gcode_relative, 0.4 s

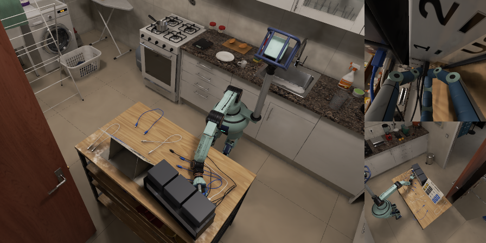R 762 287 56, 72 69 -7, -21 12 -97, 5, tips 0 -13 146, 8 7 144, -2 9 143. Base. Camera 1499 601 1574, -57 -40 -72, -62 78 6

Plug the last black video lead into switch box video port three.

G91 G1 X-6.7 Y0.2 Z0.9 A0.0 B0.0 C0.0 S39.6
M100 (thumb) 0.0 -40.8 14.5
M100 (index) 41.9 24.6 21.7
M100 (middle) -41.3 27.7 21.8
M100 (base) 0.4 0.0 0.0
